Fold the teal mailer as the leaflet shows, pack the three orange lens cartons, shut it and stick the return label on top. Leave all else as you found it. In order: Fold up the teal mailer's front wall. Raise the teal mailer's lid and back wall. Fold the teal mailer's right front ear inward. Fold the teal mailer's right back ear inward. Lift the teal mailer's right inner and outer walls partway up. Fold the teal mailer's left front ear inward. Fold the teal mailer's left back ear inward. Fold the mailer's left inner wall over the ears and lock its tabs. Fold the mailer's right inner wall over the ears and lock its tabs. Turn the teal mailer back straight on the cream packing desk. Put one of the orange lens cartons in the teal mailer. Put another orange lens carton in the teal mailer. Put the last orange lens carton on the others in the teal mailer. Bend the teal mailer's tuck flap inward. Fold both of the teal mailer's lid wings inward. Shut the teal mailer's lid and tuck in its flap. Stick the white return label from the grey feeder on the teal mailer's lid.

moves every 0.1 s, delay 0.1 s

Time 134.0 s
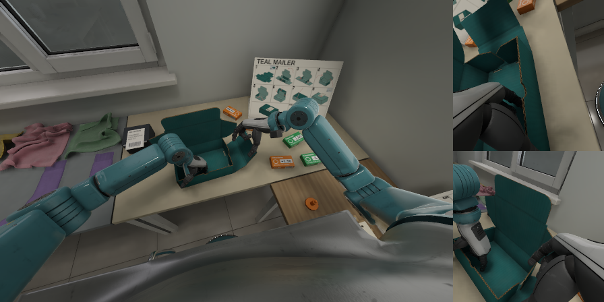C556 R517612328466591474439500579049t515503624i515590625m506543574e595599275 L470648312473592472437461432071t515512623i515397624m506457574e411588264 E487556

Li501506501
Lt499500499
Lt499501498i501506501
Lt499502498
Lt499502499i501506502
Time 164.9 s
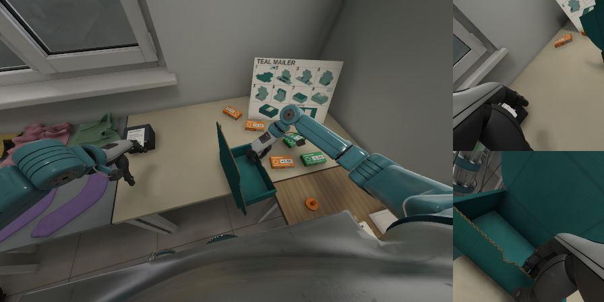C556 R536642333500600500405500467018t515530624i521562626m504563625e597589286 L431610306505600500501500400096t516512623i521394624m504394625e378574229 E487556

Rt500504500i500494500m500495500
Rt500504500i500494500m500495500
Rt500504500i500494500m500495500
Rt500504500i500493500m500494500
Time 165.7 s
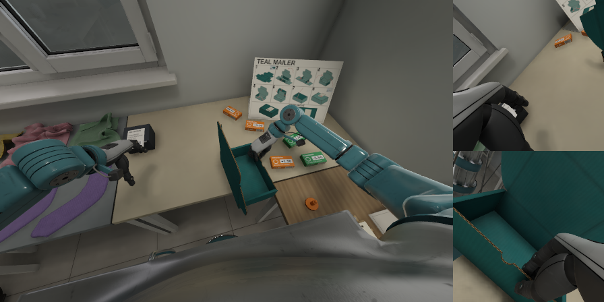C556 R536642333500600500405500467000t516537625i521552626m504552626e597589286 L431610306505600500501500400096t516512623i521394624m504394625e378574229 E487556

Rt501514495i499488496m500496497
R496500502500501500500t501516494i499488495m501495497
R493500503500503500500
R490500504500505500500
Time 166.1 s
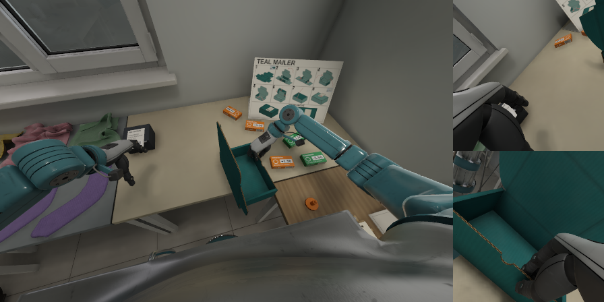C556 R535642334500600500405500468000t515538624i523550626m504552625e596590287 L431610306505600500501500400096t516512623i521394624m504394625e378574229 E487556

R490500505500506500500m500495498
R489500506500508500500t502516494i497490496
R489500505500509500500
R489500505501511500500
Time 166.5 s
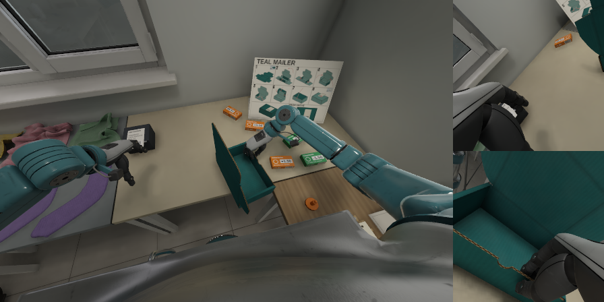C556 R530642336500600499402500480000t515537624i521549625m504553626e593591287 L431610306505600500501500400096t516512623i521394624m504394625e378574229 E487556

R488500505501512500500
R488500505500514500500
R488500504500516501500
R488500502500517501500
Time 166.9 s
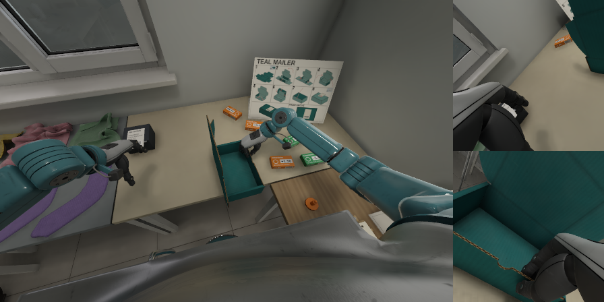C556 R525642338500600500400500499000t514537624i521549625m504553626e593593285 L431610306505600500501500400096t516512623i521394624m504394625e378574229 E487556

R488500501500517500500
R490500501500515500500
R492500500500513500500
R493500500500511500500t505516494i499492496m500493496
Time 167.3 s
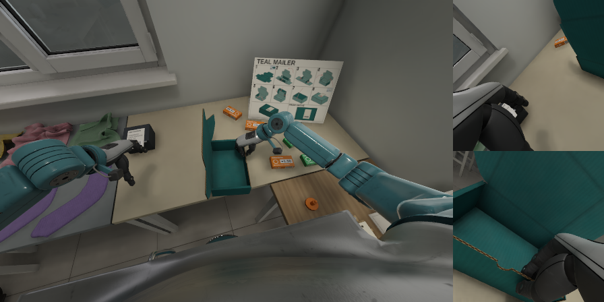C556 R521642338500600500402500519000t514537624i521549625m504553626e592595283 L431610306505600500501500400096t516512623i521394624m504394625e378574229 E487556

R493500499500511500500
R493500499501511500500
R493500498501511500500
R493500498500512500500
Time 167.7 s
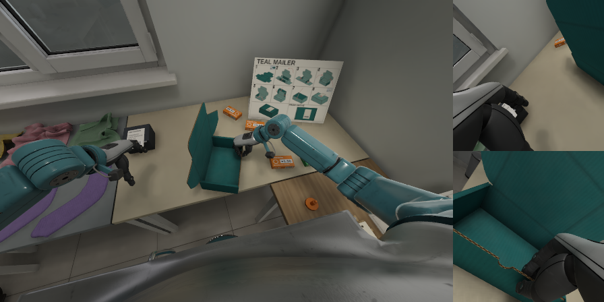C556 R518642338500600500406500534000t515538624i520550625m504553625e591597281 L431610306505600500501500400096t516512623i521394624m504394625e378574229 E487556

R492500498500512500500
R492500498500512500500
R491500497500512500500
R491500497500512500500
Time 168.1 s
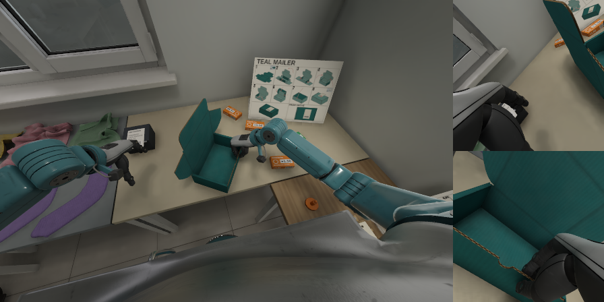C556 R514642337500600500415500552000t515538624i520550625m504553625e589600278 L431610306505600500501500400096t516512623i521394624m504394625e378574229 E487556

R491500496500511500500
R492500496500511499500
R491500496500512500500
R491501496500512500500
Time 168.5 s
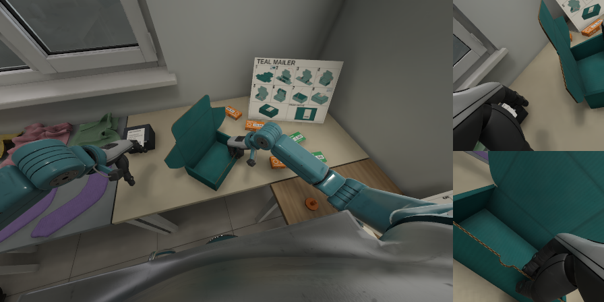C556 R511642335500600500424500566000t515538624i520550625m504552625e584604274 L431610306505600500501500400096t516512623i521394624m504394625e378574229 E487556

R490500496500512500500
R490500495500511500500
R490500495500511500500
R490500496500511500500
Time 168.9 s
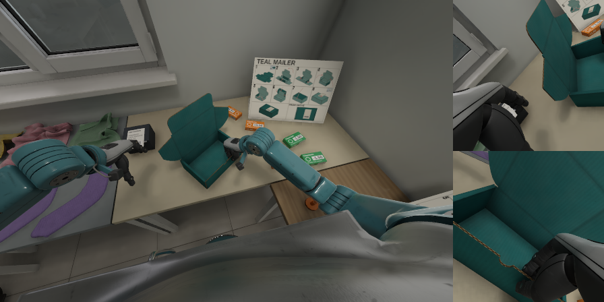C556 R507642333499600500436500577000t515538624i520550625m504552625e579607271 L431610306505600500501500400096t516512623i521394624m504394625e378574229 E487556

R490500495500512499500
R487500493500515499500
R483500492500518500500
R481500492501518500500e475506493
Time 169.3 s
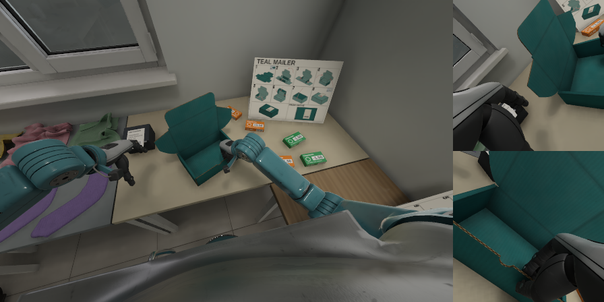C556 R501642331500600500454500589000t515538624i520550625m504552625e570610267 L431610306505600500501500400096t516512623i521394624m504394625e378575229 E487556

R482500492500517500500e480502500
R484500493500516500500e484499505
R486499494500513500500e487498506
R492500496501508500500e492499504
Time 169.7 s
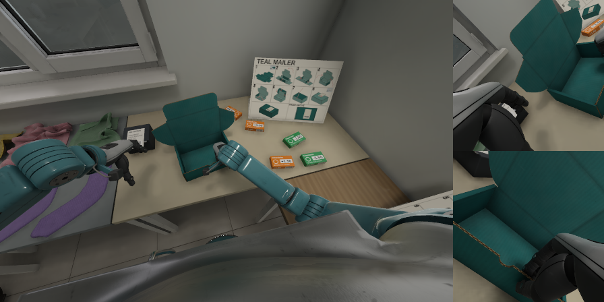C556 R495642328499600500473500596000t515538624i520550625m504552625e564611267 L431610306505600500501500400096t516512623i521394624m504394625e378574229 E487556

hold
R500500500
hold
hold
hold
